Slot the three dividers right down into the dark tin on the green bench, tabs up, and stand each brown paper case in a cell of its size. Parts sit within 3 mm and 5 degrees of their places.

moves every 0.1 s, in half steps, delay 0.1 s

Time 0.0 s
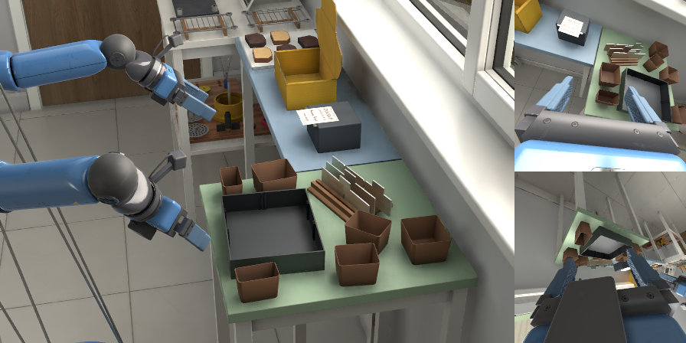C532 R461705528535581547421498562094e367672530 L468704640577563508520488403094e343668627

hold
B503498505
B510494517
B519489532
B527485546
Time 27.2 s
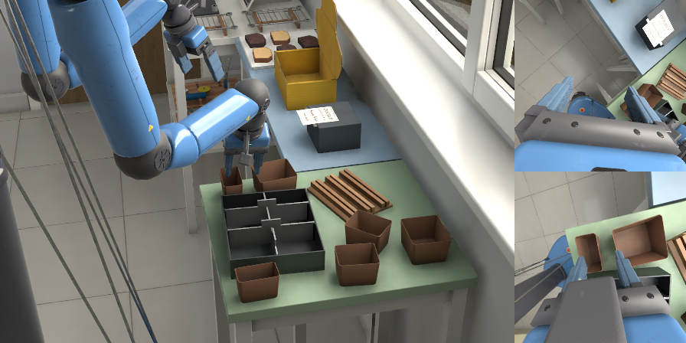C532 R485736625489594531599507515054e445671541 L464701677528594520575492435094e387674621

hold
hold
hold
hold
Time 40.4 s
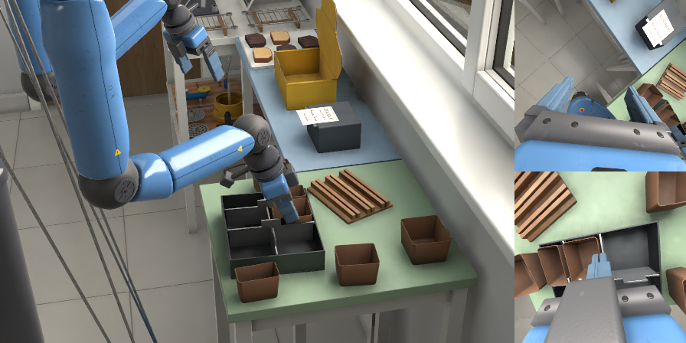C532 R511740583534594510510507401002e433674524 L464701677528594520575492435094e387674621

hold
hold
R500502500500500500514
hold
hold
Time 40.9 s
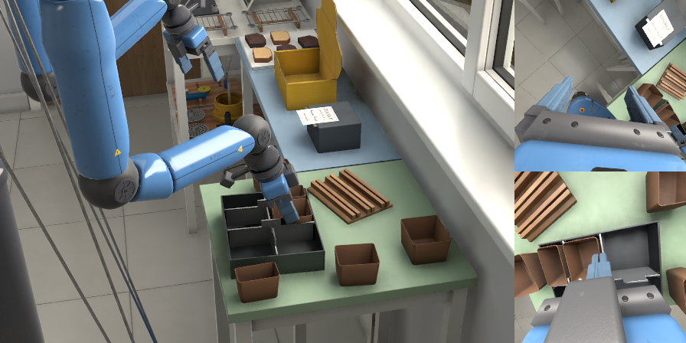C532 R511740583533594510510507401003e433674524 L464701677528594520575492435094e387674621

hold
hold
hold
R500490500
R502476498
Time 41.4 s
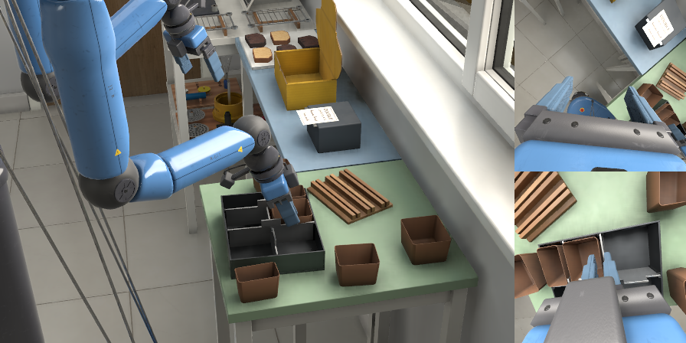C532 R511741583534594510510507401016e433674524 L464701677528594520575492435094e387674621

R516472494
R540478487
R568486477
R590494469500498500500
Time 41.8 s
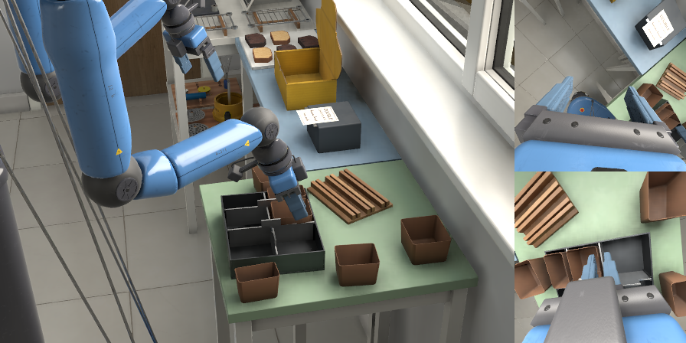C532 R517735581534594510511507401016e434674525 L464701677528594520575492435094e387674621

R600498467
R604498465
R602498465498498498500
R602498465
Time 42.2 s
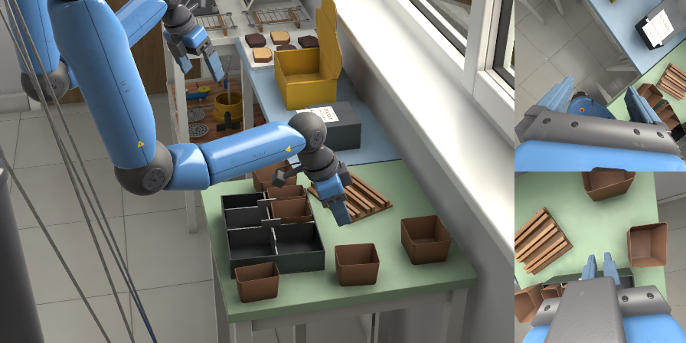C532 R540735574533594511512507401016e447673531 L464701677528594520575492435094e387674621

R602498465
R602498465500498500500
R600500465
R598500465
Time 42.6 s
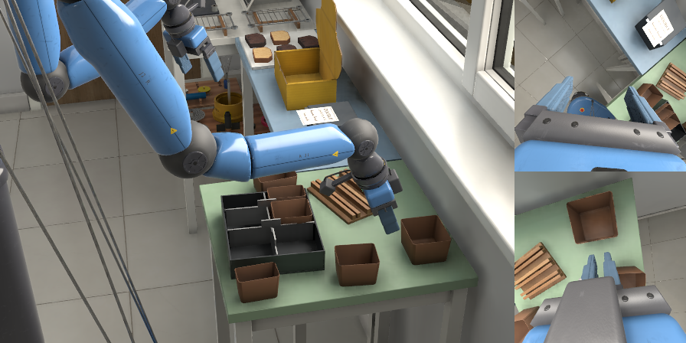C532 R560735567533594511513507401016e465667535 L464701677528594520575492435094e387674621

R584504471500500498500
R560508481
R532508490
R512502496
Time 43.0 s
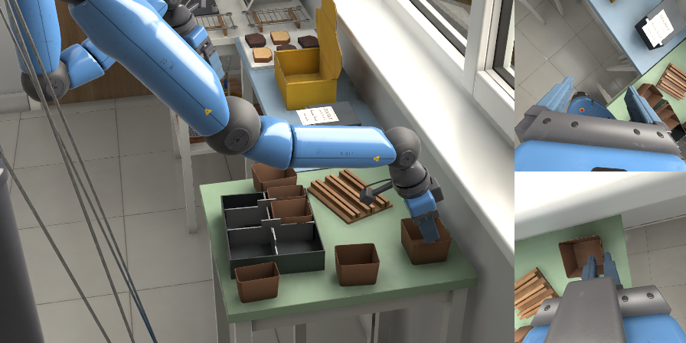C532 R579737561534593511514507401016e484657536 L464701676528594520575492435094e387674621

hold
R498498500
hold
R498506500
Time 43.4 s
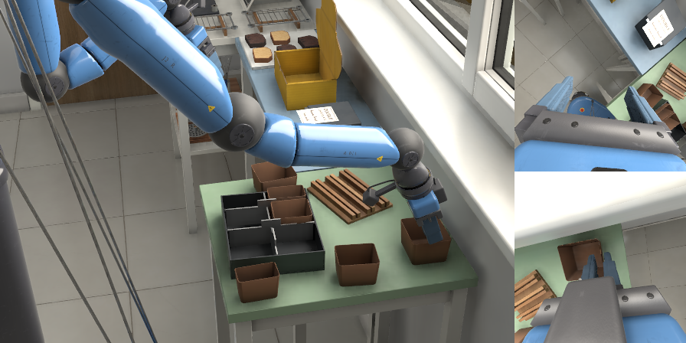C532 R580737560534593511514507401016e486656536 L464701677528594520575492435094e387674621

R498516500
R498520500502500500500
R498520500
R498514500
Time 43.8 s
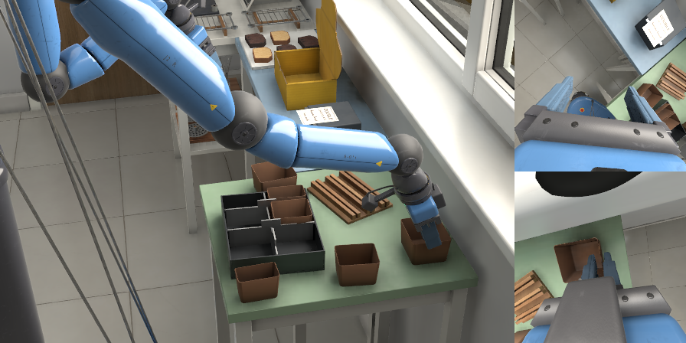C532 R579740560534593512514507401016e487655537 L464701677528594520575492435094e387674621

R498506500
hold
hold
R500500500500500500496
hold
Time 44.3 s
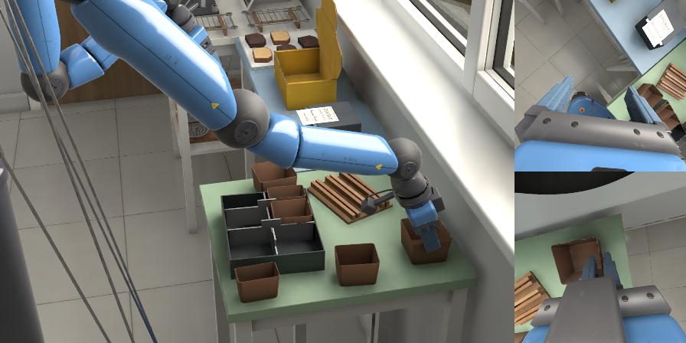C532 R579742560534593512514507401016e488654537 L464701677528594520575492435094e387674621

hold
R500498500500500500497
hold
R500500500500500500497
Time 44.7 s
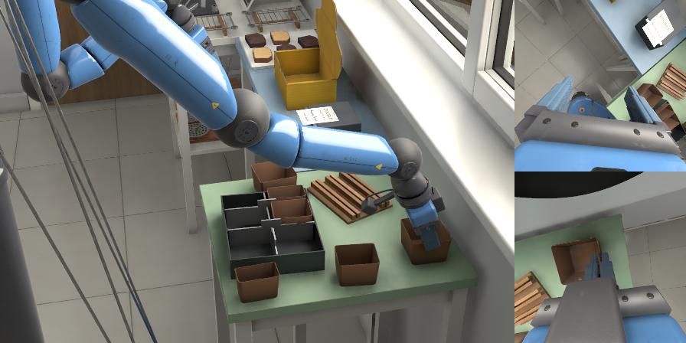C532 R579742560534593512514508401007e488654537 L464701677528594520575492435094e387674621

hold
hold
R500496500
R500480500500500500497
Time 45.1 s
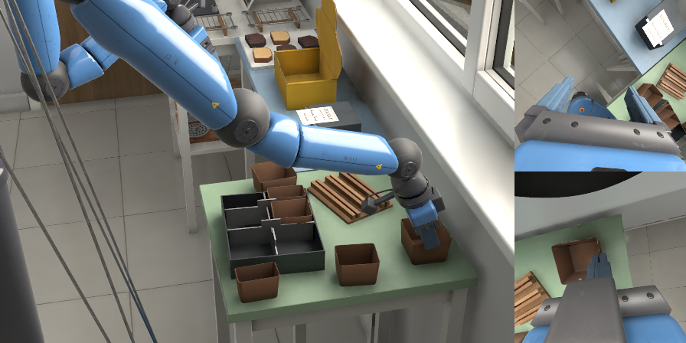C532 R579742560534593512514507401002e488654537 L464701677528594520575492435094e387674621

R496460500
R482438500
R464424500500500500505
R438436497
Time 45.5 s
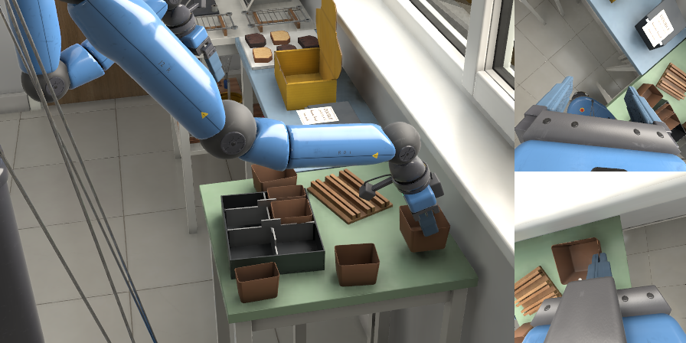C532 R578733560534593512514507401001e482659535 L464701677528594520575492435094e387674621

R414456497500502500500
R400478499
R396494499
R394502499500502500500
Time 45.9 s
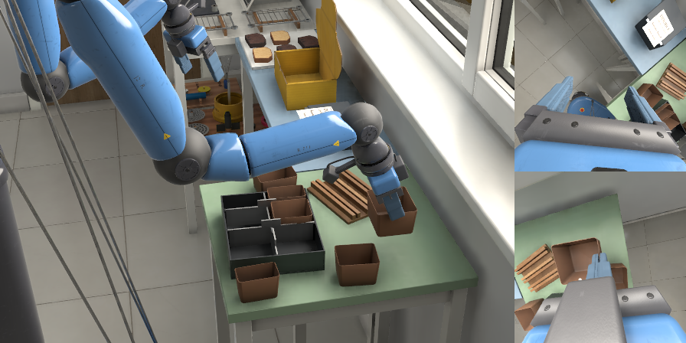C532 R558723560535593511513507401002e463668532 L464701677528594520575492435094e387674621

R394502499
R394502499
R396502499500502502500
R398502499
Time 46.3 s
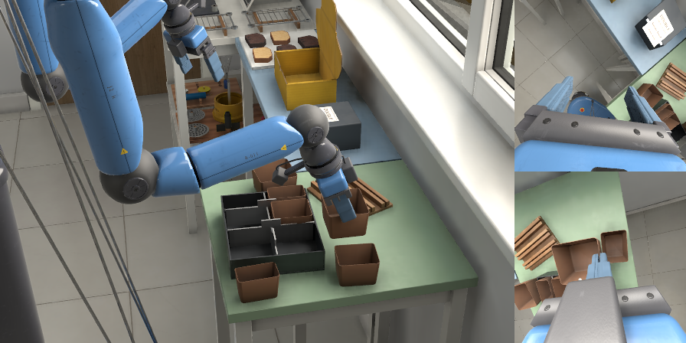C532 R534723560535593511512507401002e441674527 L464701677528594520575492435094e387674621

R404504499
R426506499
R450508497
R476508498
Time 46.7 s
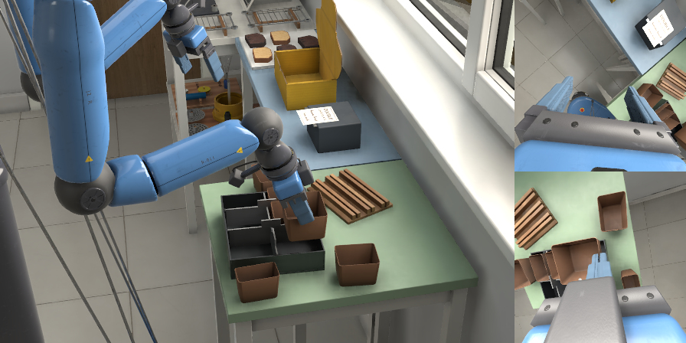C532 R516724559535593511511507401002e424674520 L464701677528594520575492435094e387674621

R492504500
hold
hold
R500514500
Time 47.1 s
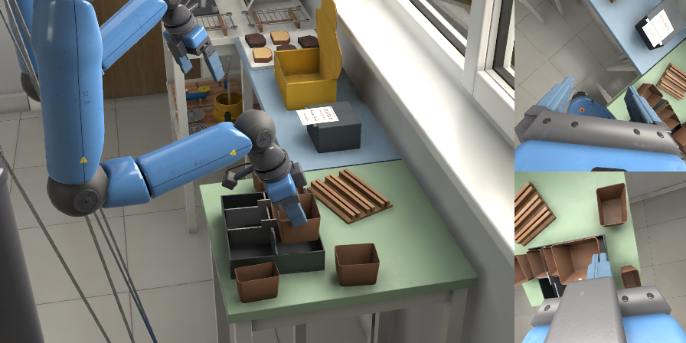C532 R514724559534593511511507401002e422673518 L464701677528594520575492435094e387674621

R500532500
R500546500500500498500
R500552500
R500548500
